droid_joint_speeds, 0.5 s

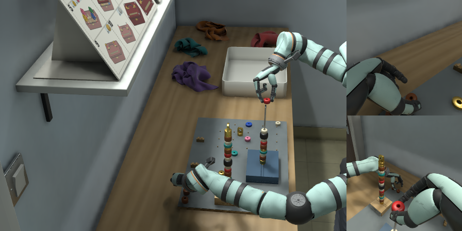R joints 109 60 -45 115 112 -86 109, 502 -1 302, -14 56 -82, 97 23 0, 10, tips 14 22 104, 13 51 106, 6 38 53. L joints 84 48 -47 56 114 -60 30, 752 160 55, -11 -57 -82, -98 20 -1, 25, tips 13 -13 104, 13 -65 106, 5 -36 62. Torso joints 99. Base. Camera 516 1463 1176, 17 -83 -54, -98 -16 -5

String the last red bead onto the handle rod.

[-0.06, -0.01, -0.01, 0.02, -0.07, 0.04, -0.02, 1.00, 0.000, 0.000, 0.000, 0.000, 0.000, 0.000, 0.000, 0.000, 0.000, 0.00, 0.00, 0.00, 0.00, 0.00, 0.00, 0.00, 0.69, 0.000, 0.000, 0.000, 0.000, 0.000, 0.000, 0.000, 0.000, 0.000, 0.000, 0.000, 0.000, 0.000]
